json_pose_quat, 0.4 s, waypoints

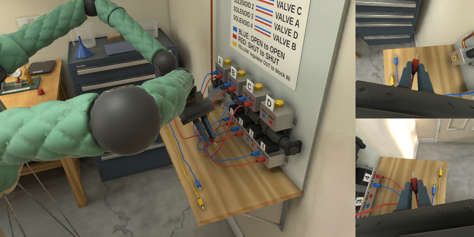R 800 -209 183, 23 -60 -77, -94 -35 -1, 13. L 795 241 175, 23 60 -77, 94 -33 2, 13. Base. Camera 520 -927 757, 20 82 -54, 96 -28 -7
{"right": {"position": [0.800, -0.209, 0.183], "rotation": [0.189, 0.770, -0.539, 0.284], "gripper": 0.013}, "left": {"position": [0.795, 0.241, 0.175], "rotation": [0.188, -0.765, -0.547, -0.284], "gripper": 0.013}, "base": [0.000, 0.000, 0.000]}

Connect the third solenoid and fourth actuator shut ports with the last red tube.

{"right": {"position": [0.821, -0.262, 0.212], "rotation": [0.113, 0.865, -0.369, 0.320], "gripper": 0.000}, "left": {"position": [0.802, 0.088, 0.181], "rotation": [0.110, -0.862, -0.373, -0.325], "gripper": 0.000}, "base": [0.000, 0.000, 0.001]}
